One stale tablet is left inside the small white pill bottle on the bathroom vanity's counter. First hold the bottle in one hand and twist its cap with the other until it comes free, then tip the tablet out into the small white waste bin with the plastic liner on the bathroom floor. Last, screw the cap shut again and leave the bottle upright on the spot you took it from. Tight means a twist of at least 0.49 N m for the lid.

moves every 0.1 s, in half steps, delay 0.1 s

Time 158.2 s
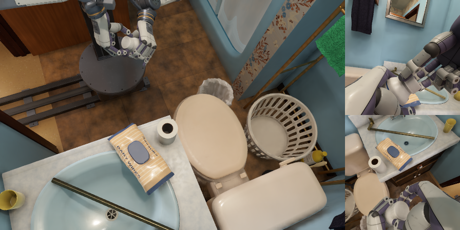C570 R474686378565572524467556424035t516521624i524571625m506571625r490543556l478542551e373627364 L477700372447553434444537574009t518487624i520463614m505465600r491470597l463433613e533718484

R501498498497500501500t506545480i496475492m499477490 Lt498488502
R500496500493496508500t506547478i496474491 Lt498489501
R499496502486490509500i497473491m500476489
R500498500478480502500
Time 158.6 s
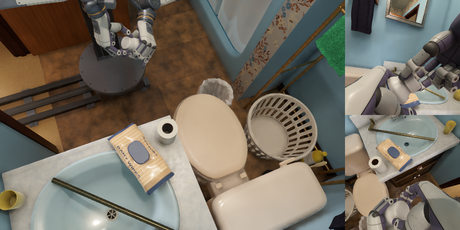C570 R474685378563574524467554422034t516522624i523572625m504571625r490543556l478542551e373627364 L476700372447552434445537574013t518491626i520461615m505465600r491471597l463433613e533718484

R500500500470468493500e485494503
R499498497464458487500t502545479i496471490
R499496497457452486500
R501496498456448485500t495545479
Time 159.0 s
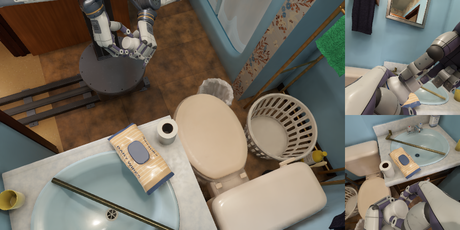C570 R474686378561575524488539409033t525523624i523573626m505569625r490543556l478542551e371626364 L477699372447552433444538574012t518490626i520461615m505465600r491471597l463433613e533718484

R503496499456448485500 L496504503
R504494497457448483500t488544479m501481490e453518502
R504494497455446483500t484544479
R503492499453446482500t481543479i500470489
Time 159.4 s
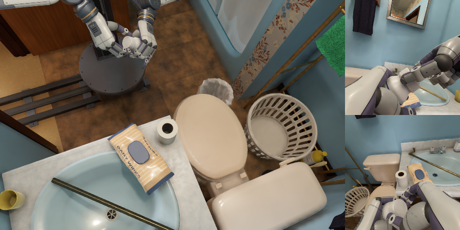C570 R474686378561576524521514403029t533525622i520573626m504565625r490543556l478542551e364630364 L477699372447552432444538573011t518489626i520460615m505468597r491473593l463433613e532719485

R503494499458452484500 L495506502503502499500t498498498
R503494499473470490500 Lt498500498
Re494500503 Lt498502499m500505489r501505489
Lt498500500i499508495m500506488
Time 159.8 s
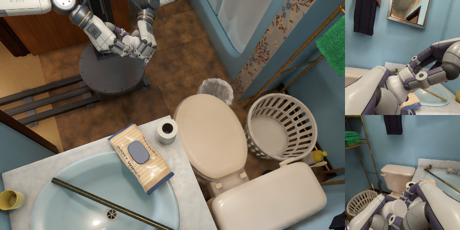C570 R474686378561576523544492410030t531523623i521572625m504565624r490543556l478542551e357634365 L477699372448552432443538573011t517491624i520463614m505469595r491474592l463433613e532719485

Rt484546478i499473491 L496504503t498498501
Rt494548478i498476492m501478490 Lt499492502
R497500496490490497500t502547480i497479493
R496500495482480495500t508547480
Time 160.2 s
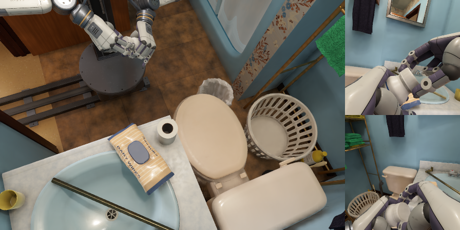C570 R475685378562575523545490411032t502521622i526566624m507571625r490543556l478542551e357634365 L476700372448553433444537574013t517494625i520462614m505470595r491475591l463433613e532719484

R495502497480476494500t513547481i496483494
R495502497484478496500t516547481
R497502496490486497500
Rt516548480
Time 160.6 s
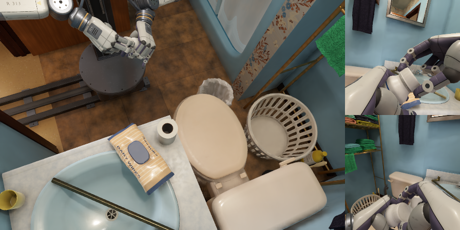C570 R475685378562575522556478420032t503521623i526566624m508570625r490543556l478542551e353637366 L476700372448553433443537574014t518494625i520462614m505470595r491475591l463433613e532719484

R499502497499498502500t516548479i495482494
hold
Rt516549478i495481493
R496500498492490498500t514546481i496482493m497479490
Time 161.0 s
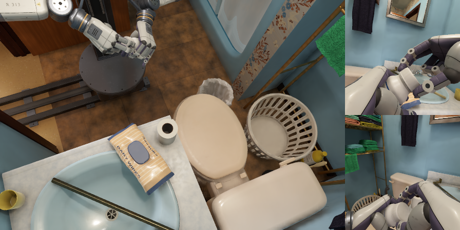C570 R475685378562575522557476421034t507520623i525567625m508570625r490543556l478542551e353637366 L476700372447553433444537574014t518494625i520462614m505470595r491475591l463433613e532719484

R498500499477468492500t513544483i496483494m498480491
R499498497457446486500t512542484m499481492
R499498497442428480500t509541485m499482493
R500498500434418476500t505541485i497482494m499484493
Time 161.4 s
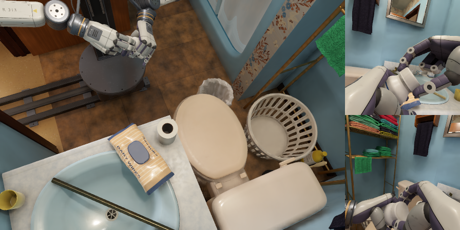C570 R475685378561576523571460443035t517519624i524569625m507568624r490543556l478542551e349639367 L477700372447552433444537574014t518494625i520462614m505470595r491475591l463433613e532719484

R499498502430412474500t502540486i497483495m499485494
R499500502430412474500e513540493
R499500502430412474500t500539486m500486494 Le506496497
R497500501429412475500
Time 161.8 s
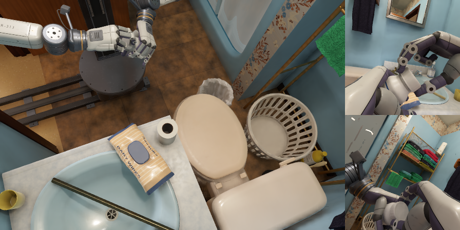C570 R475685378562576522575435511035t519519625i524569625m505568624r490543556l478542551e347646367 L476700372447552433444537574014t518494625i520462614m505470595r492475591l463433613e532719484

R500498500429412475500
R500500500431414476500t499539486m500487495
R500500500429414475500
R500498500429414475500
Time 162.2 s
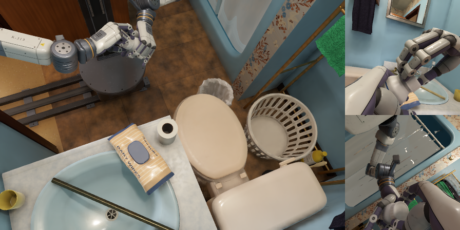C570 R474685379562575523532449580035t518519625i524570625m505568624r490543556l478542551e361650363 L476700372447552433444537574014t517494625i520462614m505470595r492475591l463433613e533718484

R498498499428412477500
R500498500428414477500
R500498500427414475500
R500498500427414475500e563452502
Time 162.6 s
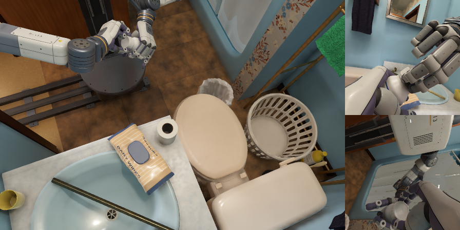C570 R474685379562575523481485597035t517520624i524570625m505569624r490543556l478542551e372646361 L477700372447552433444538574013t517494625i520462614m505470595r492475591l463433613e533718484

R500496500427414475500
R500496500429416475500t500537487m501485495
R500498500429416475500
R498498499429414475500e519450510
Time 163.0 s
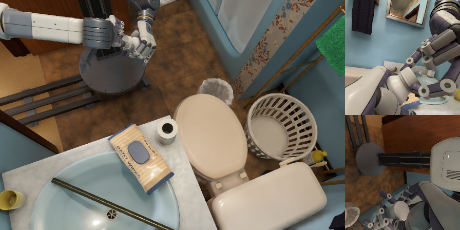C570 R474685379562575523434533567035t515521624i524571625m506570624r490543556l478542551e382638362 L477700372447552433444538574013t517494625i520462614m505470595r491475591l463433613e533718484

R498498499429414475500
R498498499429414475500
R500500500430414474500
R498500499435420477500t504536487m499482493
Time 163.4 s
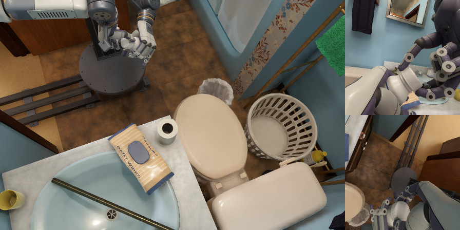C570 R474685378561576523422563500035t513521624i524571625m507571625r490543556l478542551e384630363 L477700372447552433444538574013t517494625i520462614m505470595r491475591l463433613e533718484

R498500499445432480500
R498498499458448484500
R498496499472464489500t506536487e482486504
R496494498482480495500
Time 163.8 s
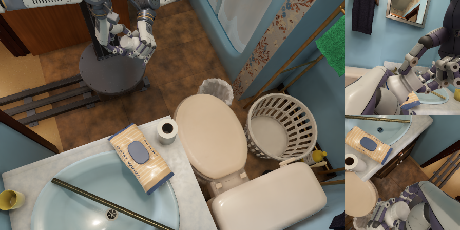C570 R473684378561576523442563448035t512521624i524571625m506571625r490543556l478542551e380626364 L477700372447552433444538574013t517494625i520462614m505470595r491475591l463433613e533718484

hold
hold
R500500500500500500500
hold
Lt498492500
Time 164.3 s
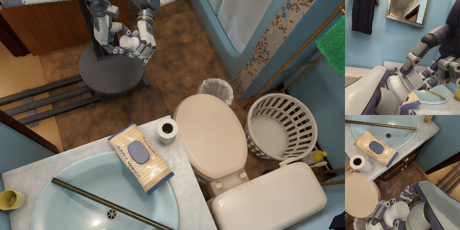C570 R473684378561576523447560441035t514521624i524571625m506571625r490543556l478542551e378625365 L477700372447552433444538574013t517494625i520462614m505470595r491475591l463433613e533718484

R496494498 Lt500491500i499505497
R490488497 Lt500489500
R483480493 Lt500488501
R477474492t506536487i497481494 L500500500t499488501i499507496
